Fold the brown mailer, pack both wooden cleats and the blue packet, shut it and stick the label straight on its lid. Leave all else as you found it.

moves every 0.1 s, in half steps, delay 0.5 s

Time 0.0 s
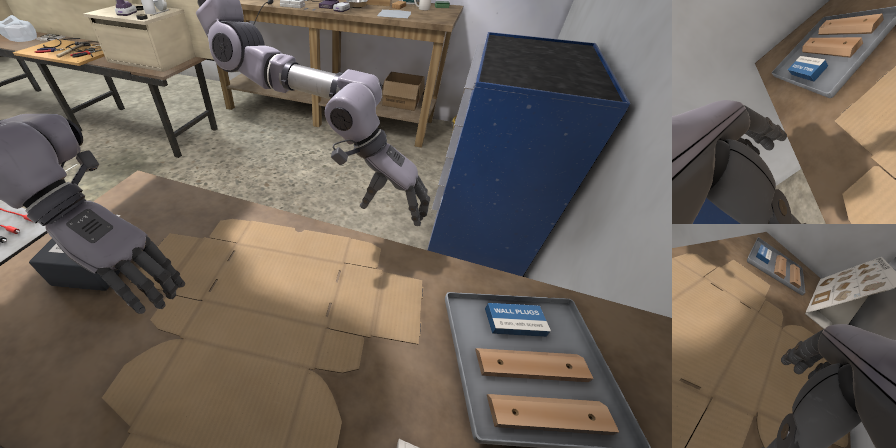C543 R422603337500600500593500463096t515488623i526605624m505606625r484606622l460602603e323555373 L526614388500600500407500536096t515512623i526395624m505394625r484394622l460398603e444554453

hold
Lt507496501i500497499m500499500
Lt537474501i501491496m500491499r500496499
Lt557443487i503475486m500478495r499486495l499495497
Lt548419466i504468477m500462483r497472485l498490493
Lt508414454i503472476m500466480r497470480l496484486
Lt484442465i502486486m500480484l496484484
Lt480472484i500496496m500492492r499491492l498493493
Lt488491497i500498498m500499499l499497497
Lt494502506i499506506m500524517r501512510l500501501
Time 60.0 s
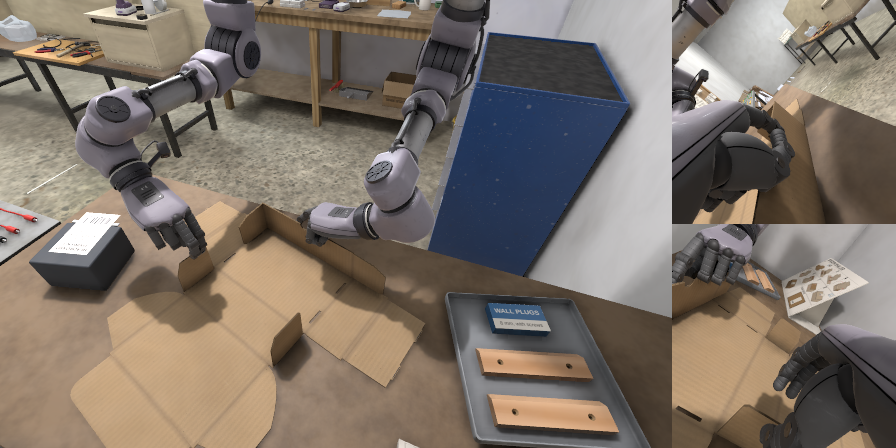C543 R430614362516598487576479438033t515521625i522568625m505569625r489540566l473538559e443554448 L489625375464593505580534450000t532422595i526390621m505461563r489462559l473464554e549552424

R499506501i500499500m500499500
R500506503t500506498i500496499m500496499r500500499l500500499
Rt500502500i500499500m500499500r500500499l500500501
Rr500500501l500500501
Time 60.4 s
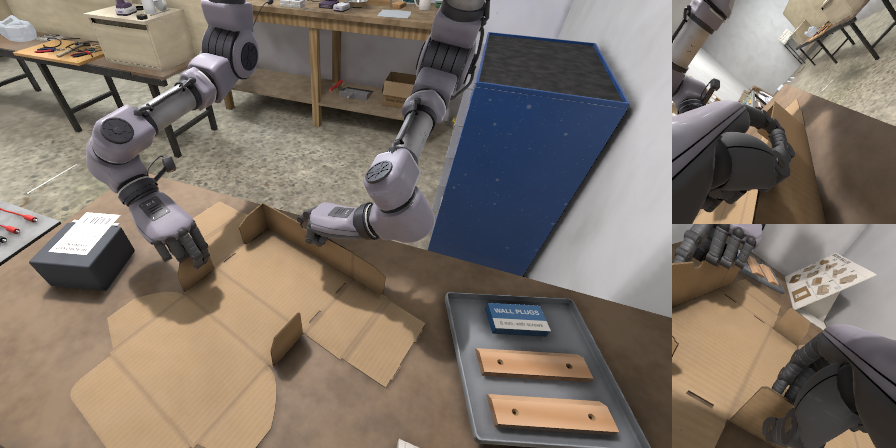C543 R430621363516598487576479438021t515528625i522563625m505563625r489540566l473538559e442554446 L489625375464593505580534450000t532422595i526390621m505461563r489462559l473464554e549552424

R499500501r500500501 Li500501500
hold
Rl500500499
R496500501
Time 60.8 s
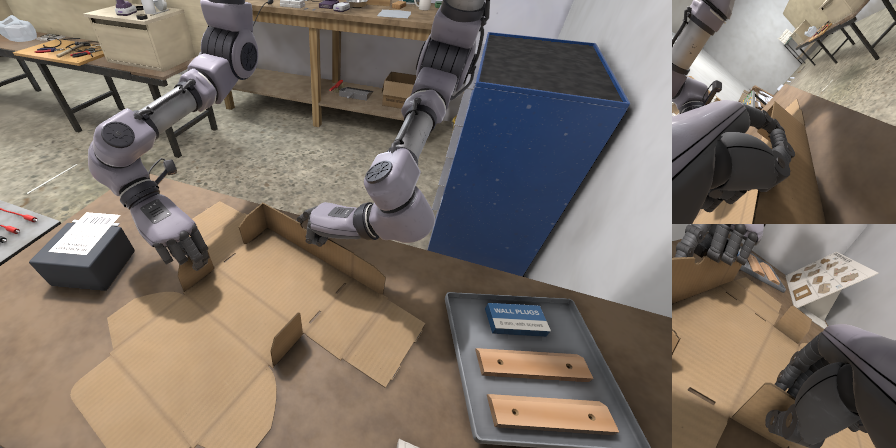C543 R430623363516598487576479438010t515534624i522559625m505559625r489540566l473538559e442554446 L489625375464593505580534450000t532422595i526390621m505461563r489462559l473464554e549552424

hold
R496500501 Li500501501
hold
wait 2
R500502500t500502500i500499500
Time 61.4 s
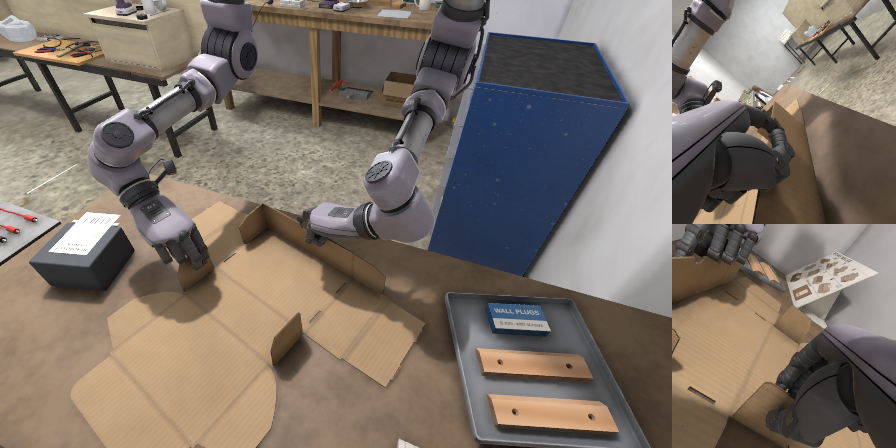C543 R429623363516598487576479438011t515534625i522560625m505560625r489540566l473538559e442554445 L489625375464593505580534450000t532422595i526390621m505461563r489462559l473464554e549552424

R500506500t500506498i500497499m500497499r500500499
R500508503t500502500i500498500m500498500
R500508503t500504500i500496500m500495500
R500506503i500496500m500496500 Li500500499
R500502503499500501500t500504500i500495500m500495500r500500501
R499500504497500503500t500501500m500499500
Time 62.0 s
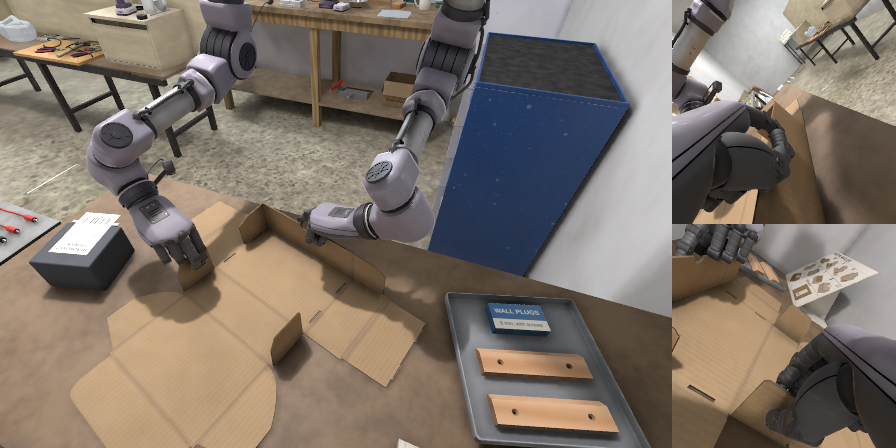C543 R429623362516598487576479438010t515535625i522559625m505560625r489540566l473538559e441554445 L489625375464593505580534450000t532422595i526390622m505461563r489462559l473464554e549552424

R500500506496500504500t501509497i500497499m500496498r500500499l500500499 Li500501501m500500509
R507496515487504510500t502517493i500494497m500493496r500500497l500500497 Li500502501
R519490527476506519500t502520491i499492496m500491495 Li500501501
R523490533472508523500t503518492r500500497l500500498
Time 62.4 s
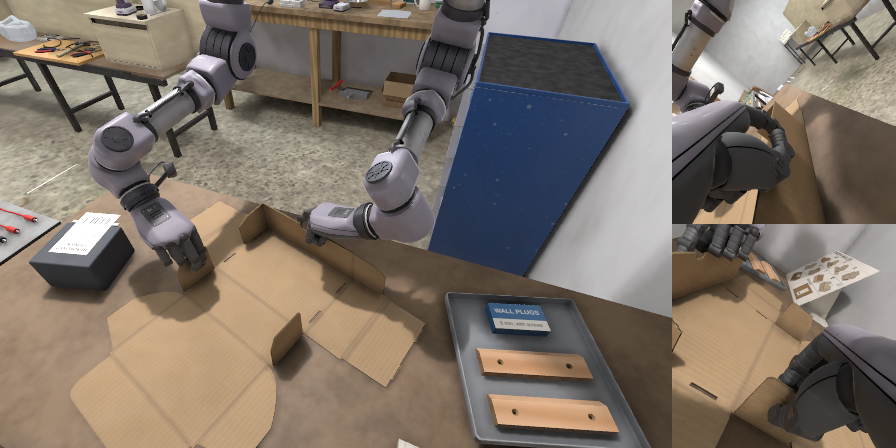C543 R429624363516598487576479438002t515538625i521555625m505555625r489540566l473538559e441554445 L489625375464593505580534450000t532422595i526390621m505461563r489462559l473464554e549552424

R525494535471508525500t504519493i499491496m500490495r500500497l500500498
R526498536469508523500r500500497l500500498 Lm500501509
R528502540469508523500r500500497l500500498
R528506540471508525500
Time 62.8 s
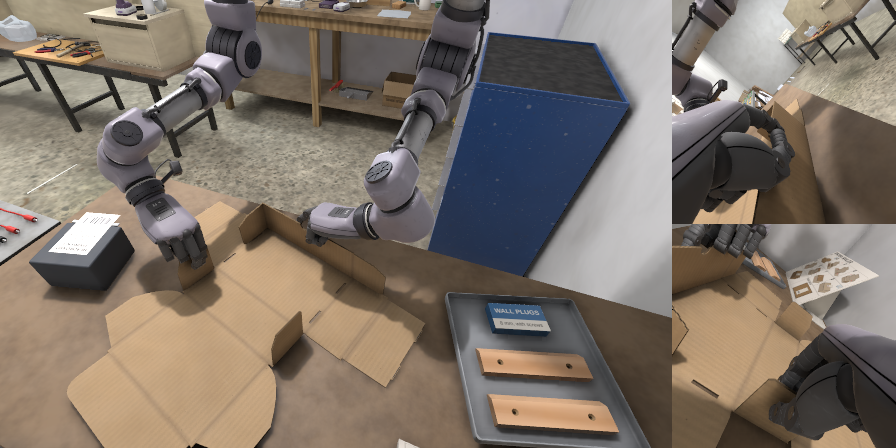C543 R430623364510597480576479438000t514541624i521554625m505554625r489540564l473538557e444554449 L489625375464593505580534450000t532422595i526390621m505460563r489462559l473464554e549552425

R529512539471508525500t505520492r500501497l500501498 Li500501500
R529516536469508523500
R526522536471508522500
R522524532476508519500t507520492r500501499l500501499
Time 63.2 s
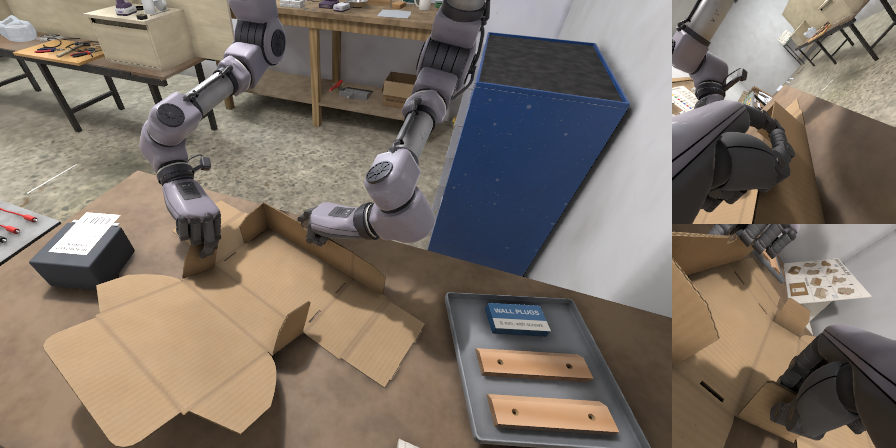C543 R434622369492591459576479439000t513540624i521553625m505554625r489540560l473538555e455553464 L489625375464593506579534450000t532422595i526390621m505460563r489462559l473464554e549552424

R516522527483506514500
R515522522486504512500
R513522521487504510500t509520492m500489495r500501499l500501499
R509522517493502507500
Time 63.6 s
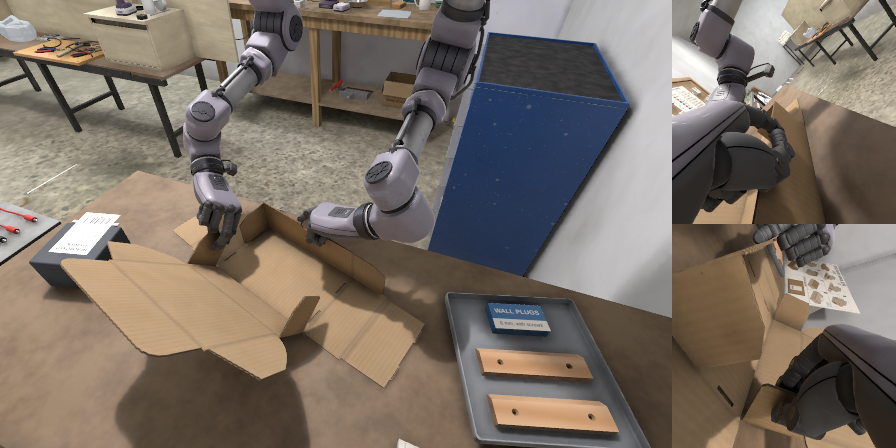C543 R438623374473576441576479439000t512540624i521552624m505554625r488541557l473539552e464549475 L489625375464593506579534449000t532422595i526390621m505460563r489462559l473464554e549552424

R503518511497502503500
R500516506499500501500 Li500502501
R499516504 Lm500502509
R499516501500500500500
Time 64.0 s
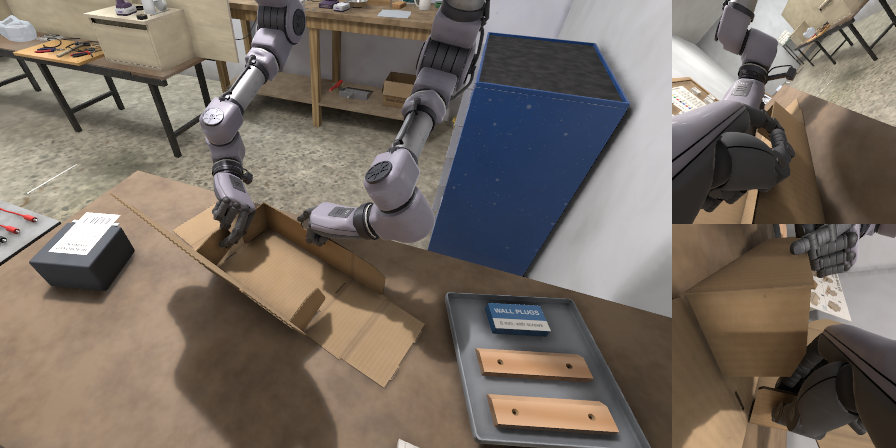C543 R440626378463564432576479439000t512541624i521552624m505555625r488542556l472539552e466547481 L489625375464593506579534449000t532422595i526390621m505460563r489462559l473464554e549552424

R499518501499502501500
R504518499t504519492m500490495
R508516494
hold
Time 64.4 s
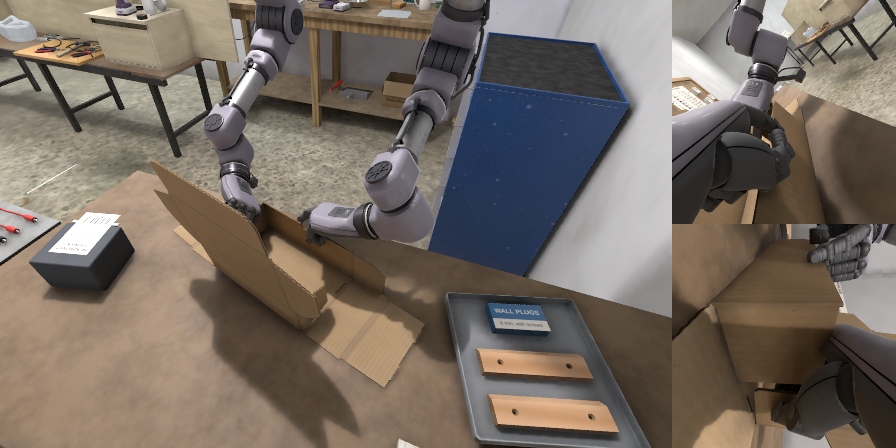C543 R441628379460560430576479439000t513541624i521552624m505555625r488543556l472540551e464547482 L489625375464593505579534449000t532422595i526390621m505460563r489462559l473464554e549552424

R503514497
hold
hold
Lm500501509
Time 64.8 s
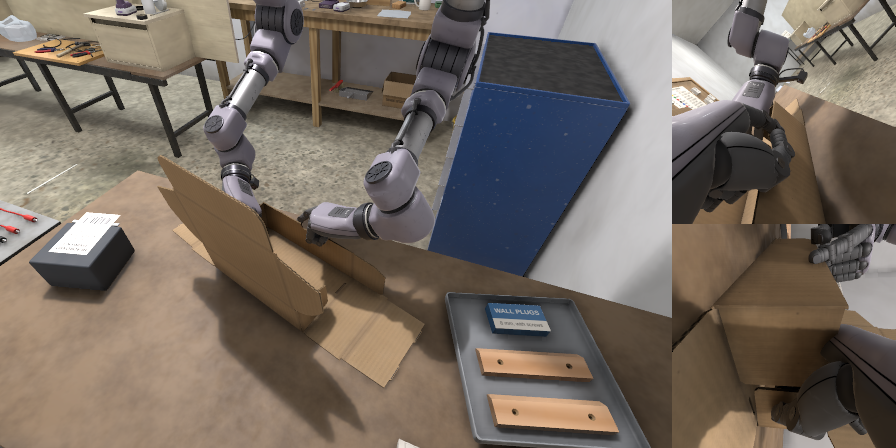C543 R442629379460561431575479438000t512541624i521553625m505555625r488543556l472540551e464547481 L489625375464593506579534449000t532422595i526390621m505460563r489462559l473464554e549552424

L500520506
L502512507
L504500510
L506492514i500501500
L513486512m500500505
L541488498i500499499m500499502
